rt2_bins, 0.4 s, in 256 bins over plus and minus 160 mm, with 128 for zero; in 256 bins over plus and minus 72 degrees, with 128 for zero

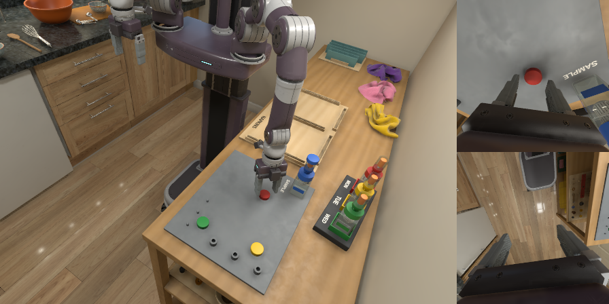R 326 -127 1196, 0 0 -100, 0 100 0, 94. L 334 463 908, 11 11 -99, -71 71 0, 55. Base. Camera 940 590 1641, -65 -31 -69, -52 85 10

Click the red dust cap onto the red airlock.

0 128 128 128 128 128 128 0 129 128 110 128 128 128 106 128 128 128
